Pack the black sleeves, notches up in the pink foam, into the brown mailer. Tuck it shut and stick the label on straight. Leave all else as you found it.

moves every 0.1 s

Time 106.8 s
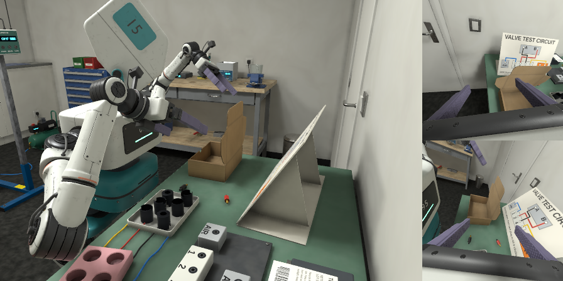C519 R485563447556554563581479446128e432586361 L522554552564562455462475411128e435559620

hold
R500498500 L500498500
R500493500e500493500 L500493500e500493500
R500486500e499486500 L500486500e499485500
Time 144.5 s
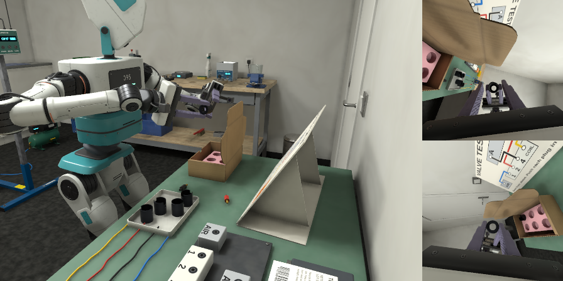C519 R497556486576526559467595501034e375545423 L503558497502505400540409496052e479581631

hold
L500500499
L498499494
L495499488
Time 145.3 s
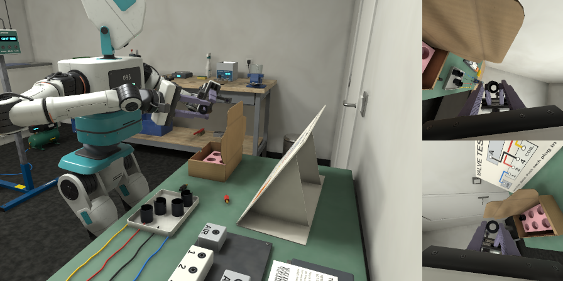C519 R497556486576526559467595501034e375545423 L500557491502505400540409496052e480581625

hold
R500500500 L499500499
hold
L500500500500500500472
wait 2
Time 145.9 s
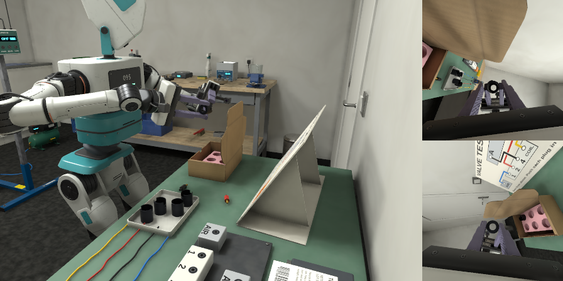C519 R497556486576526559467595501034e375545423 L499557489502505400540409496052e481581624

hold
hold
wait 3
R500500500500500500510
R500500500500500500509
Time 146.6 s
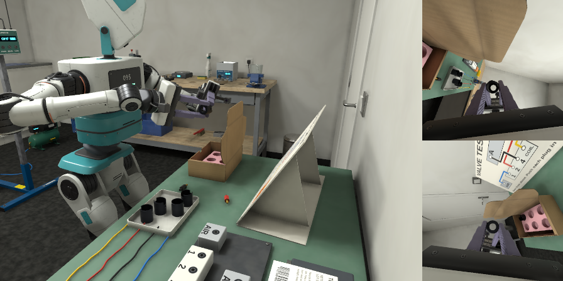C519 R497556486576526559467594501034e375545423 L499557489502505400540409496034e481581624

hold
hold
hold
hold
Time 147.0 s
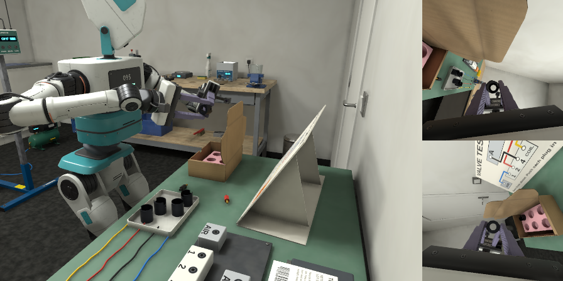C519 R497556486576526559467594501043e375545423 L499557489502505400540409496034e481581624

R497499493 L502500504
R492497481 L505502512
R489493473498500503500 L506506515503501498500
R490490471494501508500 L504509512509502495500
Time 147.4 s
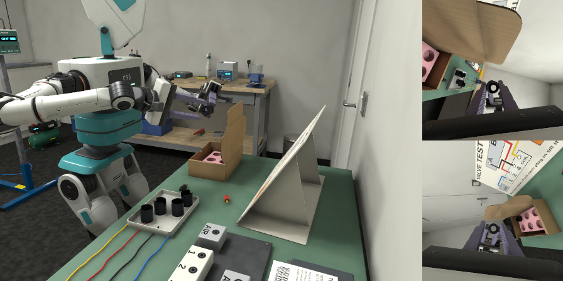C519 R494554477576530558464593499043e370545423 L501559494501509400538408492034e480581628

R492492471491503512500 L503511509513501492500
R492500472490505514500e500483501 L502514508515501491500
R492510474489507513500 L502514509516502491500
R492519476489508512500 L502514509515502491500
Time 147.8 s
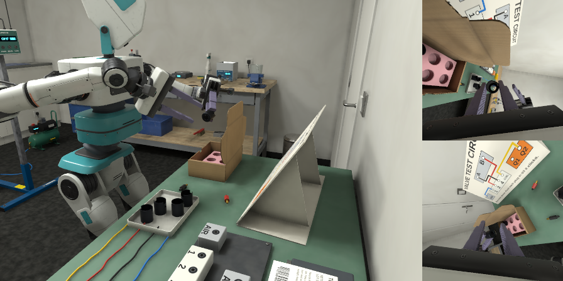C519 R490555465572553545446583489043e370538422 L502565498501531405525408470034e484572630

R492524478490509512500 L502515509515501491500
R491525478490509512500 L502514509515501491500
R491525479489509512500 L502513509515501491500
R491524479489509512500 L502513509515502492500
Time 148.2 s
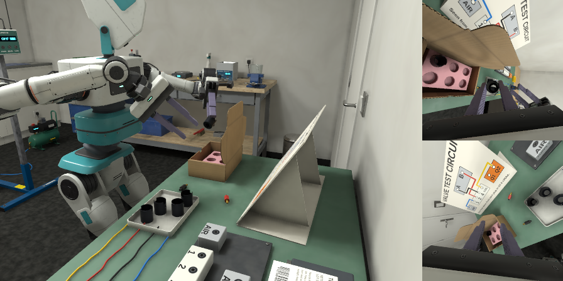C519 R486567455566571526430570485043e370537423 L503571502505552415512415449034e487565629

R490524479490509512500 L503513510515502492500
R490524478490508512500 L503514510515501491500
R489524478490508512500 L503513510515501491500
R488524478490509512500 L502513510515502491500
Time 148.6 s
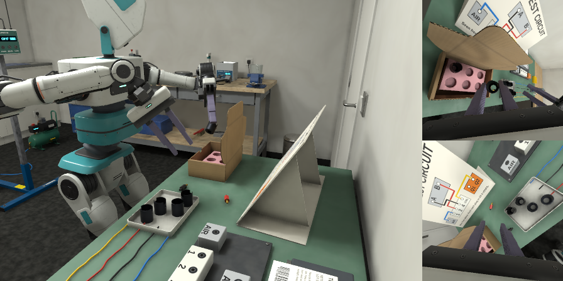C519 R481577445553584507417554486043e374535423 L504577506512569429500428431034e490558625

R488523478489509512500 L503513511516502491500
R486522478489509512500e513493502 L503512511515501491500
R485521477489508512500 L503512510515501491500e504483488
R483520476489508513500 L503512511515501491500
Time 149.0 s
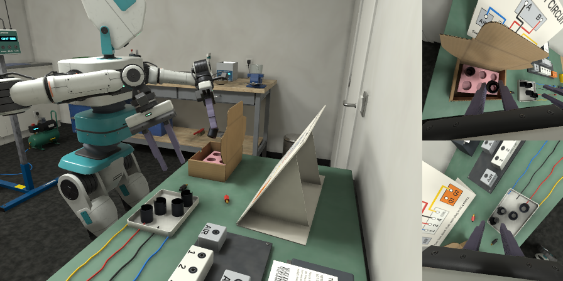C519 R475587435537592486407535490043e378533423 L506583511521581446489447416034e491551620

R481520477490508513500 L503511511515501491500
R480520477490508512500 L504511511515502491500
R480519476489507512500 L503511511515502492500
R479518476489507513500 L504510511515501491500
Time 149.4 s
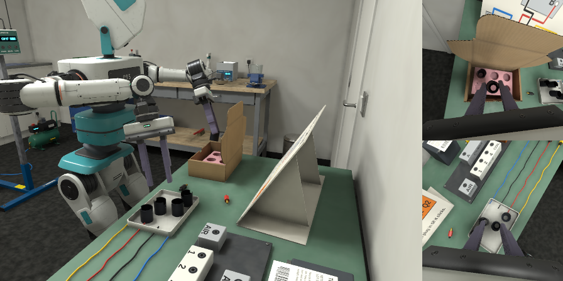C519 R466595425516593468401516497043e383534424 L507588516531588465481470407034e492545614

R479518476490508513500 L504510511515501491500
R478518476490508512500 L503510511515501491500
R483513482491506510500 L503511510514501492500
R492505492 L503514508513501493500
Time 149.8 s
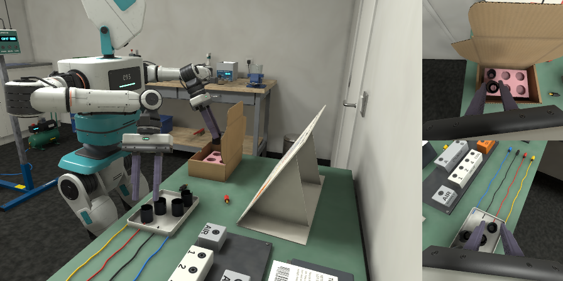C519 R458602416497589455400500506043e388535425 L509593521543589484477494403034e492542606

L502519506509501495500
L500525503
L500523501
L500512501
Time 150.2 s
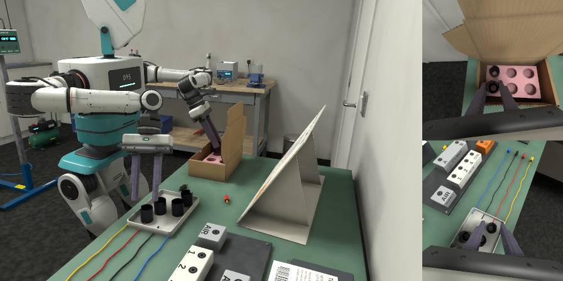C519 R458602416497589455400500506043e388535425 L509602522546588489476500403034e492545603

L499502500
hold
hold
hold
R500511501 L501502499
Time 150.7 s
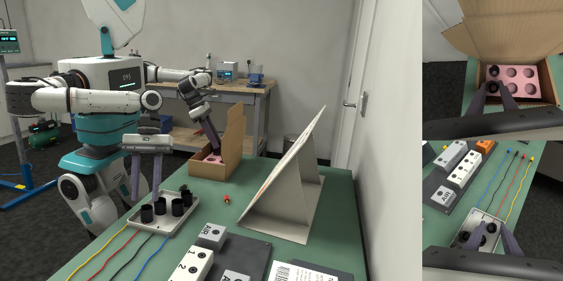C519 R458602416497589455400500506043e388535425 L509602522545588489476500403034e492545603

R500521501 L502505498
R500521500 L501509498
R500516500500500500481 L500511500
R500508500 L500512500
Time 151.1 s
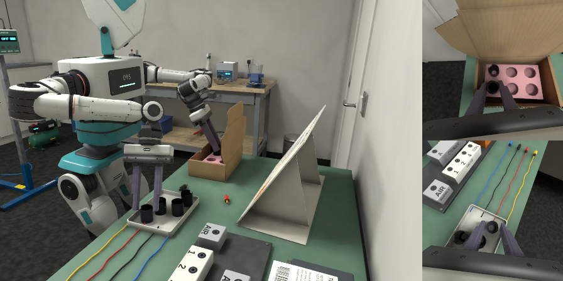C519 R458610416497589455400500506043e389538425 L509606521545588489476500403034e492547603

L500512500500500500510
L500508500500500500509
hold
hold
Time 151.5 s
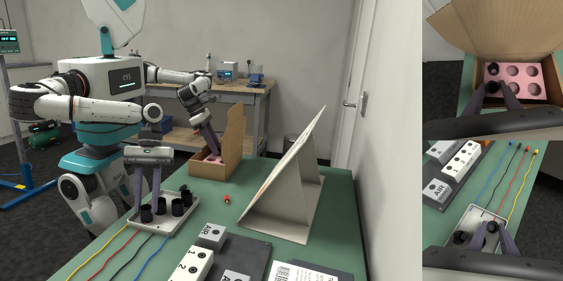C519 R458611416497589455400500506034e389538425 L509609521545588489476500403044e491549603

R500500500 L500498500
L499487501
L498475502
L502471508499504498500
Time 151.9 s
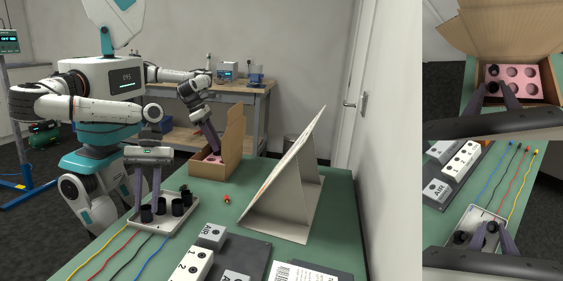C519 R458611416497589455400500506034e389538425 L509603522546588489476500403043e492546603

R500498500 L508471516499508497500
R500486500 L514471524498510496500
R501473501 L517471528498513495500
R503469507500498500500e501486501 L518471531498514494500e493488552
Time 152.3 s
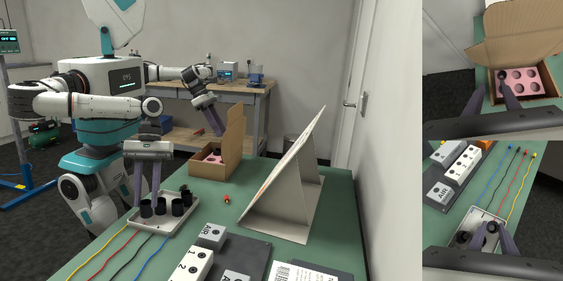C519 R459605416498589455400500506034e389536425 L514591531549585479461499408043e492541620

R508472515500496500500 L518470531497514494500e490490554
R515479528500492500500 L517471531497514495500e486494550
R522485541500488500500 L517474529498513495500e484496545
R525488547500486500500 L510484517499508497500e489496527
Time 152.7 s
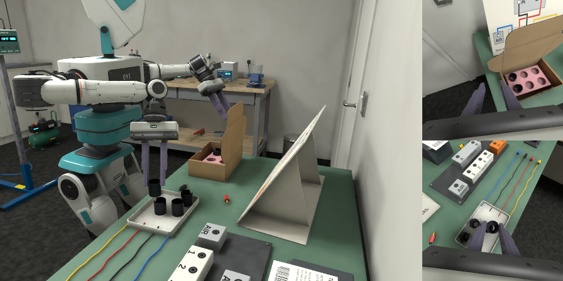C519 R465595428503589455400500494034e394531427 L522578545550579465443500418043e486538642

R526488547500485500500 L503494505e496497509
R525490547499483500500
R525491547499482500500
R525490548499483499500
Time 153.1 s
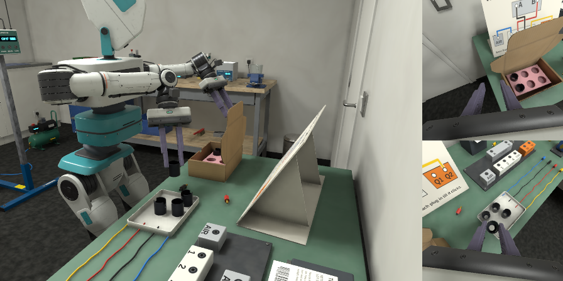C519 R476590449514589456405500469034e407528433 L523576546550579464441500419043e485537644

R525490548500483499500e527492518
R526490548500482499500e526490520
R526490548499482499500e525491521
R525491548499482499500e524494522
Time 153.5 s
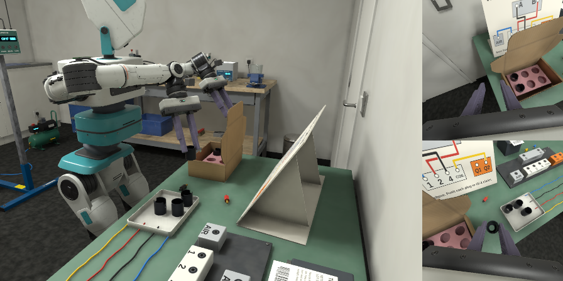C519 R487586471526588460417500445034e419525442 L523576546550579464441500419043e485537644

R527493545500482499500e523495523
R531502536501483500500
R534513525501483501500
R534523514502484501500
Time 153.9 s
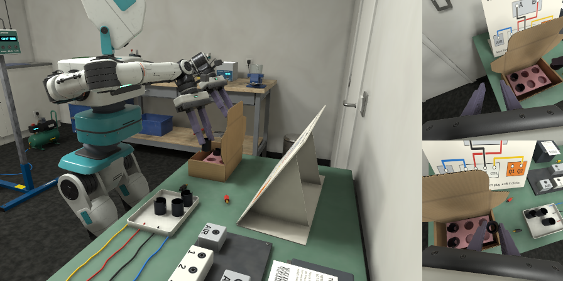C519 R501587487535588469434499425034e429525451 L523576546550579464441500419043e485537644

R531529507502487501500
R519533502501492501500
R507532500
R501520499
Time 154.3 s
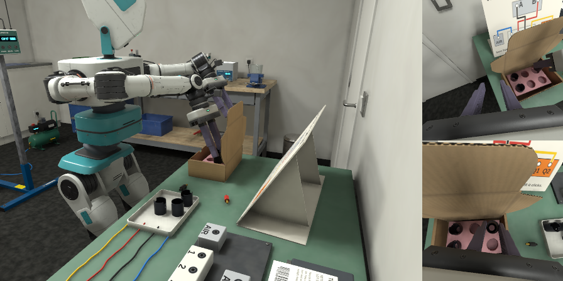C519 R510600489537590475444499417034e432533453 L523576546550579464441500419043e485537644

hold
hold
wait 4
R500499499
hold
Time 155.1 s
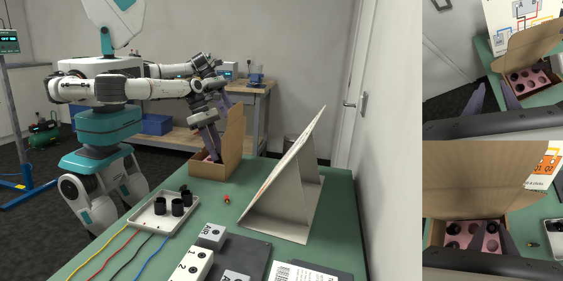C519 R510602489537589475444500417034e432534453 L523576546550579464441500419043e485537644

hold
hold
R500505500
R500510500
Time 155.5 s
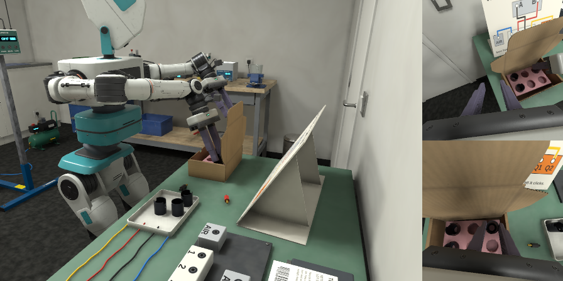C519 R510603489537589475444500417034e432534453 L523576546550579464441500419043e485537644

R500512500
R500512500
R500511500
R500510500500500500510
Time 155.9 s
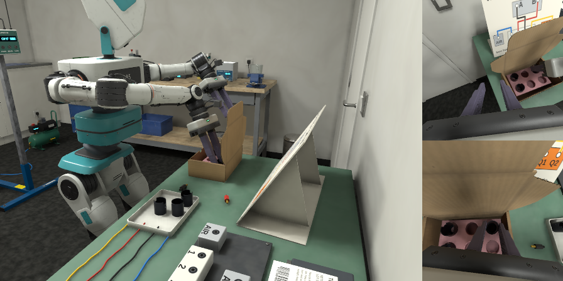C519 R510608489537589475444500417034e432537453 L523576546550579464441500419043e485537644

R500506500500500500509
hold
hold
R500499500
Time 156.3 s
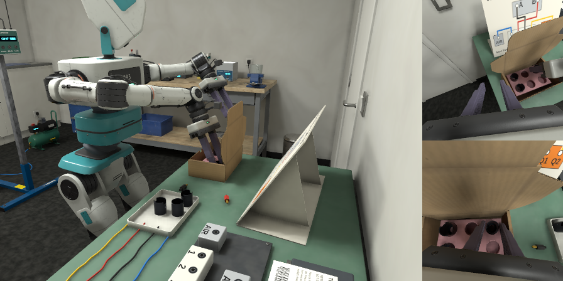C519 R510609489537589475444500417043e432537453 L523576546550579464441500419043e485537644

R498486501
R496473499
R489472488501501500500
R481476476502503502500
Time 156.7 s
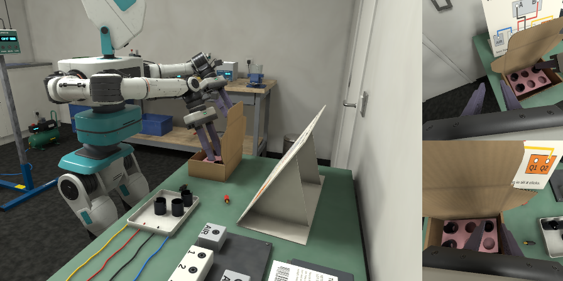C519 R506599485536590475443500418043e430533450 L523576546550579464441500419043e485537644

R476479466502504502500e474487475
R473482461501504503500
R470488460501503502500
R468495461501503501500
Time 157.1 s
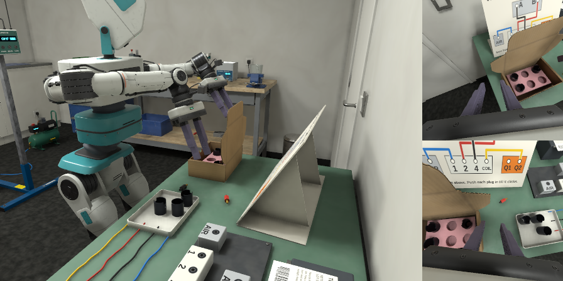C519 R493592468533591475439501421043e416529438 L523576546550579464441500419043e485537644

R467503461499502500500
R468510461498502499500
R471513458
R474512455499503500500e458505484
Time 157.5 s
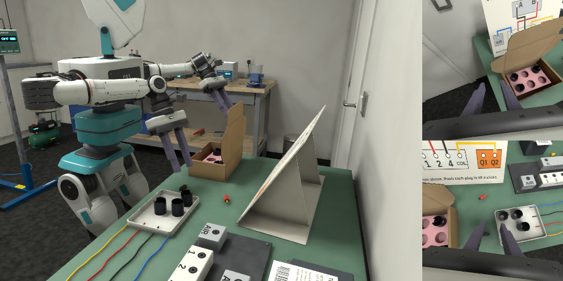C519 R480596450534590473437500422043e397533428 L523576546550579464441500419043e485537644

R475511454499504500500
R476510454499503499500
R476510454499503499500
R477509456499503500500
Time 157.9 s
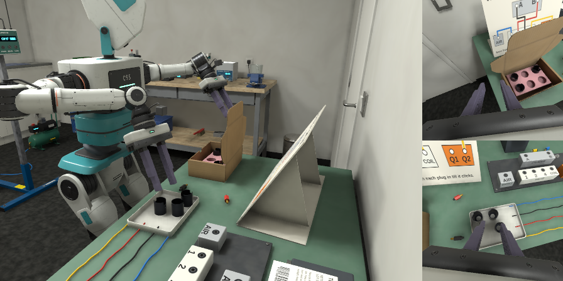C519 R469601430533590470433500426043e379536423 L523576546550579464441500419043e485537644

R486506473499502500500
hold
hold
hold
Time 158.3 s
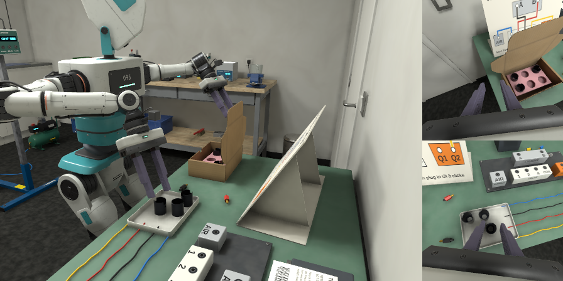C519 R467602425533589469432500426043e373538423 L523576546550579464441500419043e485537644

hold
hold
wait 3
R500510502
R499520503
